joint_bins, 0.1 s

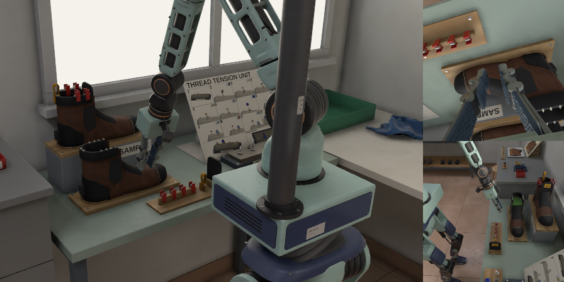R joints -24 30 -10 129 -15 0 29, 487 108 149, 37 3 -93, -6 100 1, 22. Torso joints 431. Base. Camera -682 748 757, 74 -55 -38, -58 -81 3

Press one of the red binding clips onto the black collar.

132 136 126 135 128 110 127 40 128 128 128 128
